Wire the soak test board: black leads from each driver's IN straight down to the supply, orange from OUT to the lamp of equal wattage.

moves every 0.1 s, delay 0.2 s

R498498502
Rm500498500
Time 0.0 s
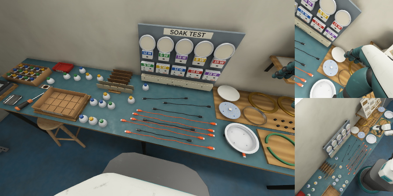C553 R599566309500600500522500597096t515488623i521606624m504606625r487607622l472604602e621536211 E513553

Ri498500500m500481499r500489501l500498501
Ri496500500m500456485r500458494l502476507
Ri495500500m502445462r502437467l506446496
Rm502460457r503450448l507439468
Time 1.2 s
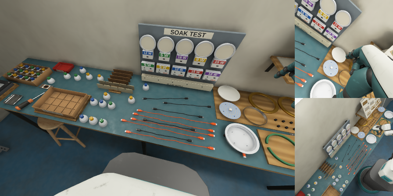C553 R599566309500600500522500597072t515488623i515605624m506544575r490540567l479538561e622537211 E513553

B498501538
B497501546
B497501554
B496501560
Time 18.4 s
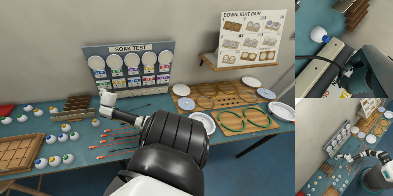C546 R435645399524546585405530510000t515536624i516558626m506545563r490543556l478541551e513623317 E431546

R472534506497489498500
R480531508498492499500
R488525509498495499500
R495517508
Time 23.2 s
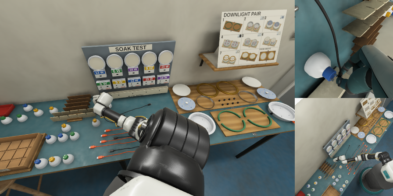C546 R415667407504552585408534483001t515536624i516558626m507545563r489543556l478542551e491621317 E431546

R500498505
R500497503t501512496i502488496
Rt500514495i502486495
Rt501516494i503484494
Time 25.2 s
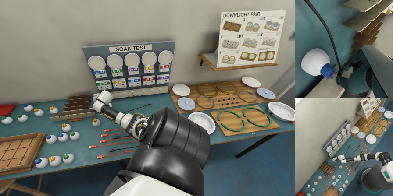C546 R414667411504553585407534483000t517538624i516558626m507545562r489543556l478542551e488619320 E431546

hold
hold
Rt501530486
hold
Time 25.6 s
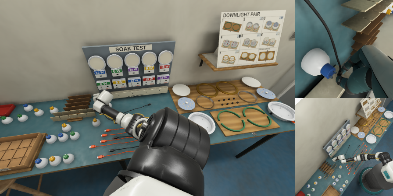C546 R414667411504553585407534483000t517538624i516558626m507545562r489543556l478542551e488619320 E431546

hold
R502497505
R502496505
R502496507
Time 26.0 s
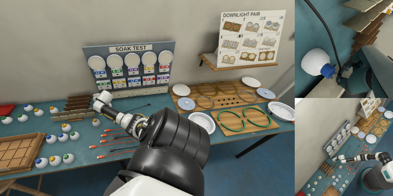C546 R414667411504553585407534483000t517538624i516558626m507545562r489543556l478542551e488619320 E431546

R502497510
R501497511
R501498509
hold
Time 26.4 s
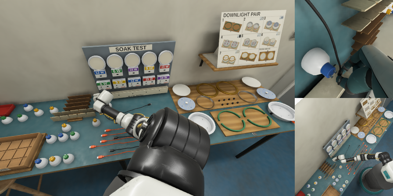C546 R414666412503553585407534483000t517538624i516558626m507545562r489543556l478542551e488619320 E431546

hold
R501497504t502521491i504475489
R501497502500500500500t500506498i501492498
R501498501t500499500i500501500
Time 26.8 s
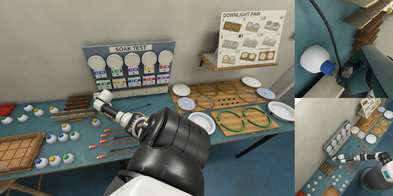C546 R414667413503553585408534483000t516538624i516558626m507545562r489543556l478542551e487618321 E431546

R501498500t500497500i499503500
R501498499500500501500t500495500i499506499m500500501
R501498498500501503500t499491500i498508499m500500502r500500503l500499501
R502499494500501506500t499493501i499507499m500499507r500498506l501498505
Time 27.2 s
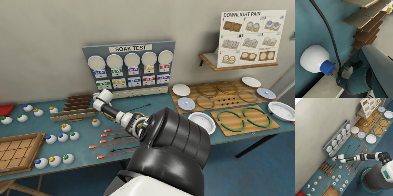C546 R414666412503553584407534482002t516536624i516560627m507545562r489543556l478542551e488618320 E431546

R502499490499501510500i499503499m500499504r501496505l500498504
R503500489499501512500t499499500i500499500m500499507r500498505l501498506
R503499490499501511500m500500505r500501503
R502499493499501507500i500498500m500500505r500501503l501500504
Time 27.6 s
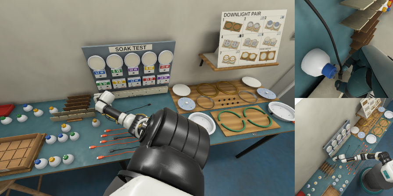C546 R415667410500554584405525483013t516528625i515568625m507544568r490541561l478540554e492620319 E431546

R501498496i500498500r500500502
R500499498l500500501
Rm499500501r500499501
Rt500504500i500495500
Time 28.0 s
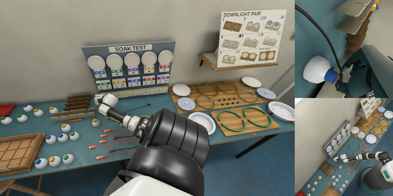C546 R415667407495555583402514484011t515528624i515566625m507544573r490541565l479539559e496622317 E431546

Rm500500501
Rt500504500i501494500
Rt500504500i501494500
Ri501494500
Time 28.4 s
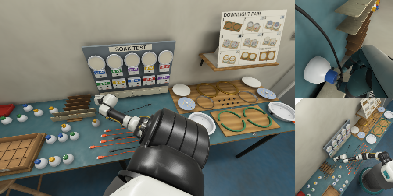C546 R415667407495555583402515484007t515531624i515562626m506543574r490540566l478539559e496622317 E431546

Rt500503500i500499499
Rt500501500i500497499
Rt501511496i502486495m500500498r500500499l501500499
Rt502522491i504475490m500500497r500500497l501500497
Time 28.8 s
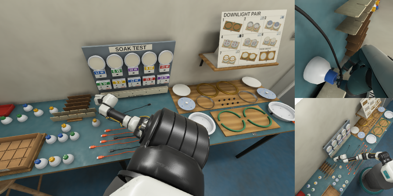C546 R415667407495555583402515484002t515534624i516558626m506543574r490540566l478539559e496622317 E431546

Rt503529487i506470485m500500497
Rm500500497r500500497l501500497
Rt503523490i503478488m500500497r500500497l501500497
R501497501t504524489i505476487m500500497
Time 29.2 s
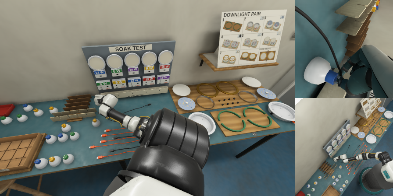C546 R415667407495555583402515484000t515537623i518552624m506544572r490540563l479539557e496622317 E431546

R501497503t504526488i505474486m500500497r500500497l500500498
R501497505m500500497r500501497l500500498
R501496507m500500497l500501498
R500497509
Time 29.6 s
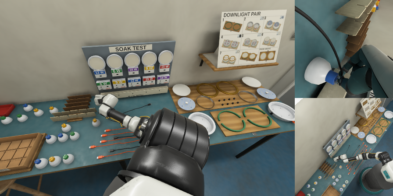C546 R415668407495556583402515484000t514539623i517552624m507544568r490540560l479539554e497622318 E431546

R500497509t504527488i505473485m500500497r500501498l500501499
R501497510
R500497512
R500496513m500501499r499501499l500501499
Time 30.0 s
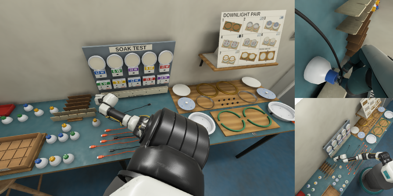C546 R415668409495556583402514484000t514539623i517552624m507544565r490541558l479540552e496622319 E431546

hold
hold
R500497509501500500500t504526488r500501500
R500497506t503518493i502482491m500500503r500500501l500500501
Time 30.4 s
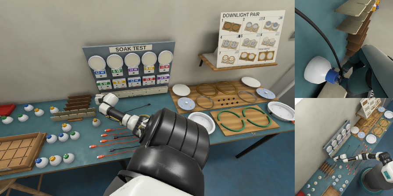C546 R415668410495556582402514484000t514539623i518552625m507545563r490542556l478541551e495621320 E431546

R500497503500500500500t502502499i500499498m500499506r500499506l501498505
R500497501t501490502i497512501m500499510
Rt501488502i496514501m500499508l501498507
R499496502t500487502i496514501m500500505r500498504
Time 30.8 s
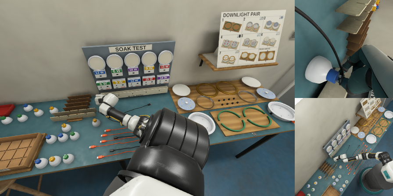C546 R415668408495557582402514484000t514539622i518553624m507544567r490541560l479540554e496621319 E431546

R499497501501500500500t500494500l500500503
R499496501502500500500t500499500i499501500r500500502
R499497501i500498500r500501501
Rr500501501
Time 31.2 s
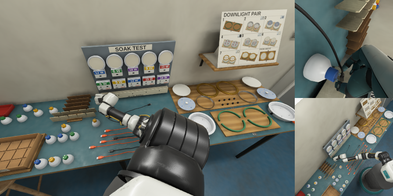C546 R415667409494556583402514484014t515527624i515568625m507544574r490539565l479539559e496621318 E431546

R500498499t500501500r500500501
Ri500499500
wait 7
R501498498
R501498497
R502498495
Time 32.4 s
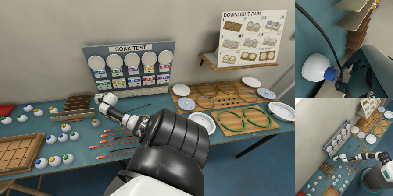C546 R415667409494555583402514484011t515528624i515565625m507544574r490540566l479539560e495621318 E431546

R502498495
R502498495
hold
hold
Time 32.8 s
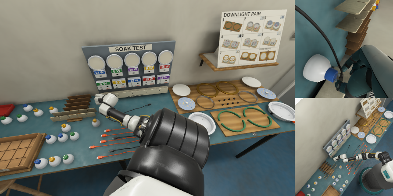C546 R415667408494555583402514484011t515528624i515565625m507544574r490540566l479539560e496622318 E431546

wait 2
R500498498t500505500i500495500
hold
Rt500505500i501495500
Rt500504500i501495500
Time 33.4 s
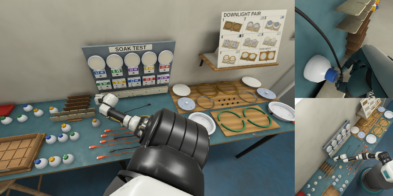C546 R415667408495555583402514484008t515530624i515563626m507544574r490540566l479539560e497622318 E431546

Rt500504500i501495500
Rt500504500i500499500
Rt500505500
Rt500501499i500497499
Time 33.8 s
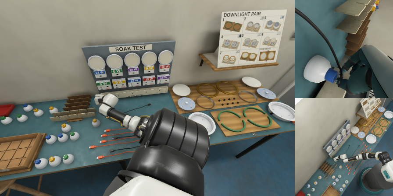C546 R415667408494555583402514484001t515536624i516559626m507544574r490540566l479539560e497622318 E431546

Rt501506498i502490497m500500499r500500499l500500499
Rm500500497r500501498l500500498
Rr500500497l501500497
Rt500506498i500492497m500500497r500500497
R500499500t500507497i500491497m500500497r500500497l501501498
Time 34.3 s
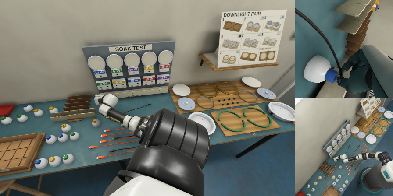C546 R415667408494555583402514484000t515538624i517556625m507544573r490540565l478539559e497622318 E431546

R500499501t500508497i501490497m500500497l500501498
R500498503t501509497i502489496m500500497r500501498
R500498505t501511497i502488496r500501498l500501498
R500498507t501512496i502487495
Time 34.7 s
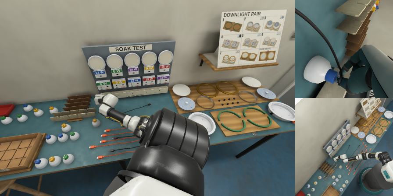C546 R415667408494555583402514484000t515538624i516556625m507544569r490540561l479540556e496622318 E431546

R501498509t501513496i502487495
R501498510t501515495i503485494
R500498512501500499500t501515494
R500499513t500516494i502483493
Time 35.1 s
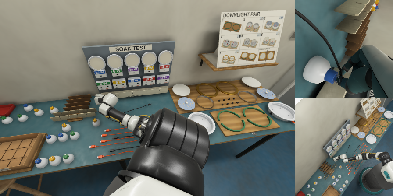C546 R415667409494556583402514484000t516538624i516555625m507544567r490541559l479541554e495621319 E431546

Rt499517493i501482492
R500499513t500518493i502481492m500500499r500501499
Rt501519492i504480491
Rt501521492l500500499
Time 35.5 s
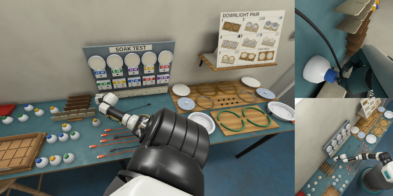C546 R415667410495556582402514484000t516539624i516555625m507544567r490541559l479541554e495621321 E431546

Rt500521491i502478489m500501499
Rt501522490i504477489r500500499
R500498513i504479490
R500498510t500515494i502487494m500499502r500500501l500500501
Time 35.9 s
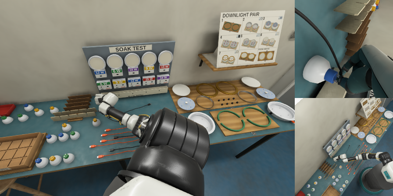C546 R415667410495556582402514484000t517539624i517553624m507544566r490542559l478541553e494621321 E431546

R500498507501500500500t499501499i500501499m500499505r500499505l501498503
R500497504t498491501i498511501m500499507r500499504l501498506
R500497502t498489501i498513501r500497504
Rt498488501i498514502m499499503r500499503l500500503
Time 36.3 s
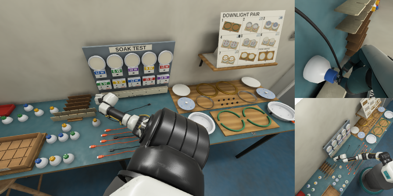C546 R415667409494556582402514483000t517539623i517553624m507544568r490542560l478540554e495621320 E431546

Rt499495501i498515503m499500502
R499498501t500499500i499505501r500500502l500500501
R499499500t500501500i500499500r500500502
R499498499501500500500i500496500
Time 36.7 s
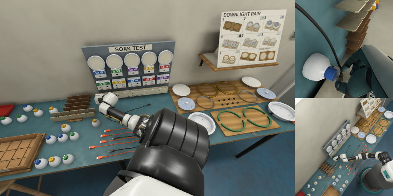C546 R415667409494556583402515483013t515527624i515568626m506543573r490540564l479539559e496621318 E431546

hold
hold
hold
R501498498t500499500i500501499
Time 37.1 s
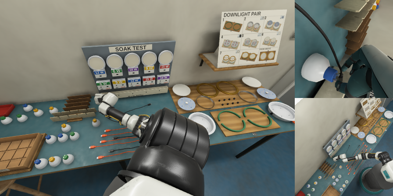C546 R414667409494555583402515484012t515528624i515566626m506543574r490540566l479539560e495621318 E431546

R501497496
R501495494i500501500
R501493492
R501492490
R501490487
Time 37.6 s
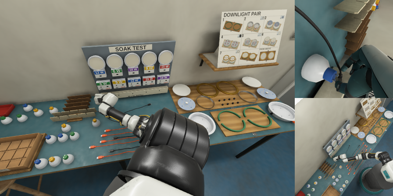C546 R415666408494555583402515484013t515527624i515566625m506543574r490540566l479539560e496621318 E431546

R501487483500502500500
R501484479500504500500
R503481474499509500500
R505479472499514500500
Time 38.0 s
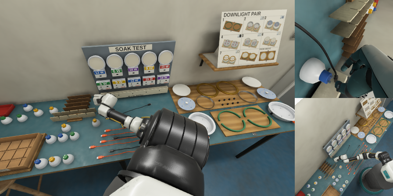C546 R415663403495555583402515485013t515527624i515567626m506543574r490540566l479539560e500623316 E431546

R507481475500518500500
R508485480500519500500
R509490483500519500500
R509491485501519501500
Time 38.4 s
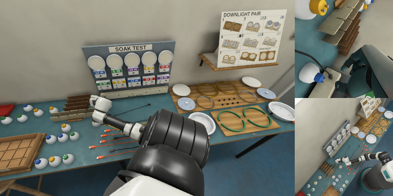C546 R417655393510556582401514503013t515527624i515567626m506543574r490540566l479539560e501627310 E431546

R509492486501520501500
R509492487501520501500
R509493488501519500500
R510495488502519500500
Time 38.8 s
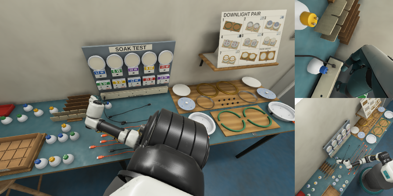C546 R422652386532556576406513530013t515527624i515567626m506543574r490540566l479539560e496630303 E431546

R510495489502520501500
R510496489502519501500
R510496489502519501500
R510497489502519501500
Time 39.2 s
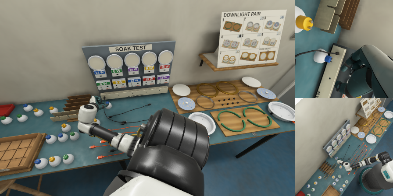C546 R427650381552555565418511556013t515527624i515567626m506543574r490540566l479539560e490630298 E431546

R511497490502519501500
R511497489502519501500
R511499489502519501500
R511500490502520501500
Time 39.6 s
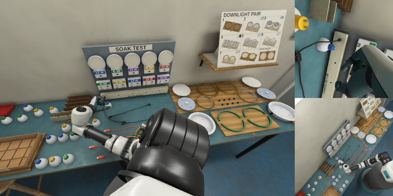C546 R432650377567555550437508577013t515527624i515567626m506543574r490540566l479539560e484629296 E431546

R511501490502519500500
R511503489502519500500
R511507489502519501500
R512510490503519501500
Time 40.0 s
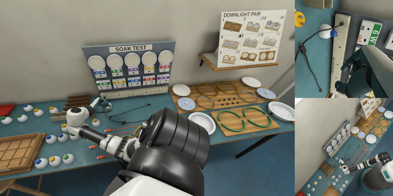C546 R438650372578555531461504592013t515527624i515567626m506543574r490540566l479539560e478627296 E431546

R511515490502517501500
R510521491501514501500
R508521493501509501500
R505518495501505501500
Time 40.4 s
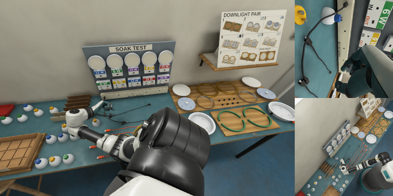C546 R443655367583555511487501599013t515527624i515567626m506543574r490540566l479539560e474624297 E431546

R503510497
R501502498
R501498499500500500500
hold
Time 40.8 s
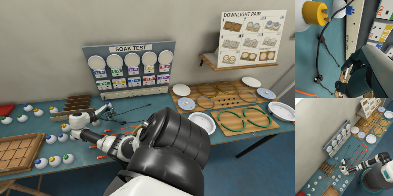C546 R445663365583556504496500600013t515527624i515567626m506543574r490540566l479539560e473624297 E431546

R501500499t500501500i500499500
R502509498t501508498i501491498m500500499r500501499l500500499
R504519498t500503500i500497500m500500501r500501500l500501500
R505526497t501510498i501490497m500500499r500500499l500500499
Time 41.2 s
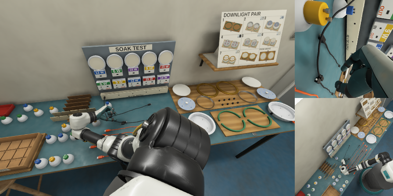C546 R445664365583556503496500600012t515528624i515566626m506543574r490540566l479539560e473624297 E431546

R504528498500499500500t499499501i499502501m500500501r499500500l500500501
R502523498
R501515499
R500507499
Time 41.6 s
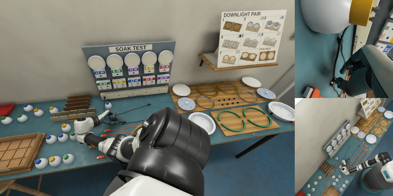C546 R447675364583555504495500600003t515534624i516560625m506543574r490540566l478539559e472624297 E431546

Rt500499500
Ri500501500
Rt501499500
Rt501505500i501494500
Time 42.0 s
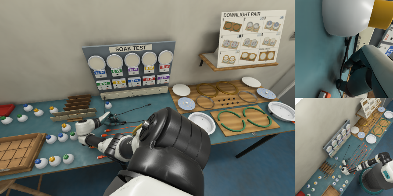C546 R446678365583556504495499600007t514531624i515563626m506543575r490540566l478539560e470623297 E431546

Ri501495500
Ri501494500
Rt500504500i501492499
Rt500504500i501491499
Rt500504500i501490499
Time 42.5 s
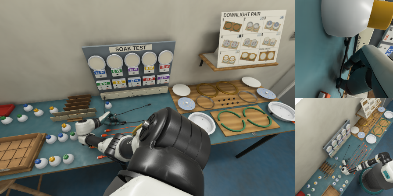C546 R446678365583556504495499600002t515535624i515561626m506543575r490540566l478539560e470623297 E431546

Rt500504500i501490498
Rt500504500i502489497
R502501498t500505500
R503501503t500506500
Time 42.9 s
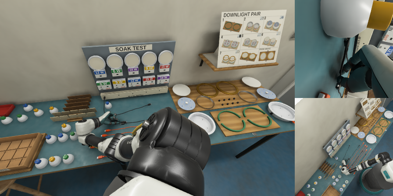C546 R446678365583556505495499600000t515539624i516557627m506543575r490540566l478539560e470623297 E431546

R504500509
R504500512t500503498i501492498m500500499l501500499
R503500512t501507497i502486496m500500497r500500498l501500498
R503500511t501509496i503485495r500500497l501500497
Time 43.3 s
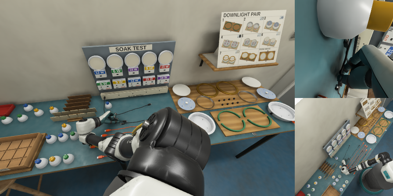C546 R447678367583556504495499600000t515543625i516557627m506543575r490540566l478539560e470622299 E431546

R503500508i502487496m500500497
R502500504m500500497r500500497l501500497
Rm500500497r500500497
R501500500m500500497l501500498
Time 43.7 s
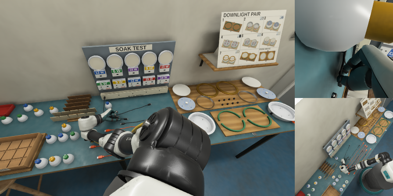C546 R448678371583556504495500600000t515540625i516554626m506543571r490540563l479539557e469620301 E431546

Rm500500497r500501497l500500498
Rr500500498
Rt500506498i501494498m501500500r500501500l501500500
Rt500495499i500505499m500500505r500499503l500500502
Rt500488499i499514500m500500506r500500506l500500505
